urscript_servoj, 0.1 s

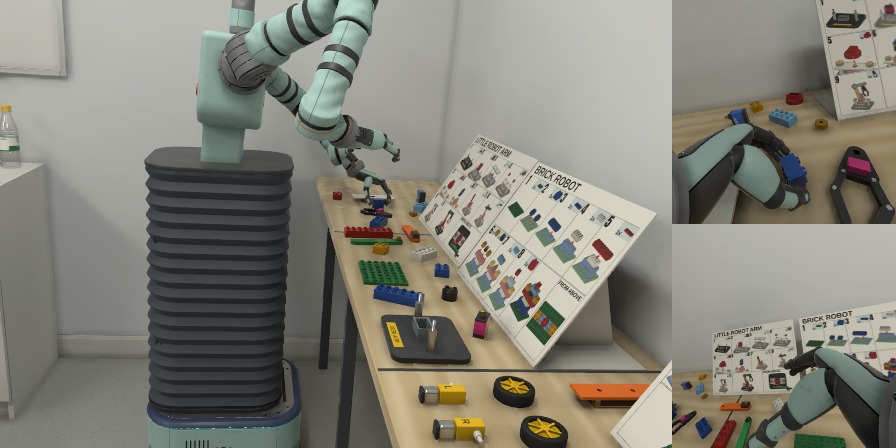R joints 120 57 138 115 -49 -121 -58, 313 -433 265, 20 82 -54, 97 -24 0, 81, tips 13 -10 103, 18 89 104, 3 90 105. L joints 44 53 -78 108 13 -49 140, 455 116 23, 13 -57 -81, -98 -22 0, 46, tips 13 -10 105, 18 -68 105, 3 -68 105. Torso joints 300. Base. Camera 74 -1665 464, 13 95 -28, 99 -12 7
servoj([2.0990, 1.0030, 2.4033, 2.0038, -0.8620, -2.1124, -1.0178]) # right
rq_move(0) # right
set_thumb([0.013, -0.010, 0.103]) # right
set_index([0.018, 0.089, 0.104]) # right
set_middle([0.003, 0.090, 0.105]) # right
servoj([0.7693, 0.9316, -1.3555, 1.8885, 0.2184, -0.8490, 2.4455]) # left
rq_move(111) # left
set_thumb([0.013, -0.010, 0.105]) # left
set_index([0.018, -0.068, 0.105]) # left
set_middle([0.003, -0.068, 0.105]) # left
set_torso([0.300])
set_base([0.000, 0.000, 0.0000])

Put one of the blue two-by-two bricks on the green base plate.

servoj([2.0968, 1.0040, 2.4049, 2.0031, -0.8620, -2.1125, -1.0188]) # right
servoj([0.8758, 0.9017, -1.4278, 1.9135, 0.4110, -1.0574, 2.3979]) # left
rq_move(110) # left
set_index([0.018, -0.069, 0.105]) # left
set_base([0.000, 0.000, -0.0001])
